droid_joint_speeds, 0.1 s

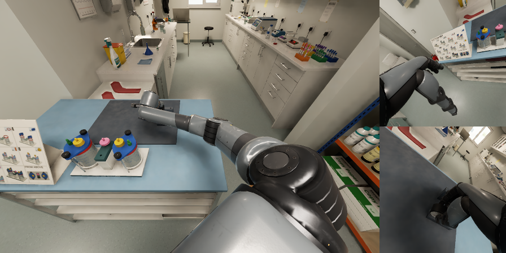R joints 49 34 -45 63 20 -75 76, 738 -290 79, 1 0 -100, 75 -66 1, 22, tips 17 26 123, 25 64 125, 6 66 124, -13 40 67. L joints -24 71 65 127 90 -97 16, 371 481 404, 0 0 -100, -100 0 0, 96, tips 17 13 122, 29 -106 123, 6 -107 125, -18 -107 121. Torso joints 732. Base. Head -38 45. Camera 114 -50 630, 56 -44 -71, -62 -79 0

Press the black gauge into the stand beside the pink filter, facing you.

[0.00, 0.00, 0.00, 0.00, 0.00, 0.00, 0.00, 0.84, 0.000, 0.021, 0.000, 0.000, 0.000, 0.000, 0.000, -0.011, 0.000, 0.000, 0.000, 0.000, 0.00, 0.00, 0.00, 0.00, 0.00, 0.00, 0.00, 0.00, 0.000, 0.000, 0.000, 0.000, 0.000, 0.000, 0.000, 0.000, 0.000, 0.000, 0.000, 0.000, 0.000, 0.000, 0.000, 0.00, 0.00, 0.00]
